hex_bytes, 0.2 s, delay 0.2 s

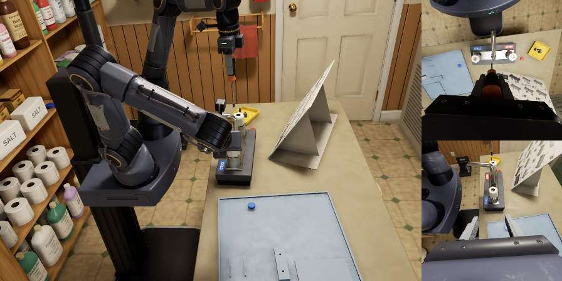R -20 587 812, 7 71 70, 100 0 -9, 58. L 22 467 1089, 0 100 0, 30 0 95, 29. Base. Camera 867, -6 57 82, 100 10 0

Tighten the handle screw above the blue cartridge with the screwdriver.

80080080080080080077E83072C83B812802426FFD800800800
